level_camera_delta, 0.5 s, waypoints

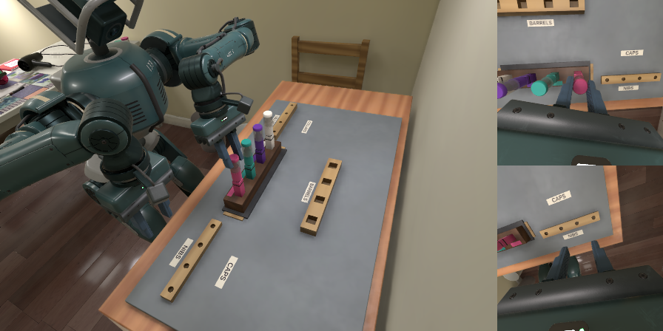R -215 409 317, -1 100 0, -52 -1 -86, 41. L -83 433 500, 19 97 -17, -66 0 -75, 24. Base. Camera 604, -7 67 74, 99 11 0

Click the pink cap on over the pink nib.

R500500500 L500505500500500500514 B499500500
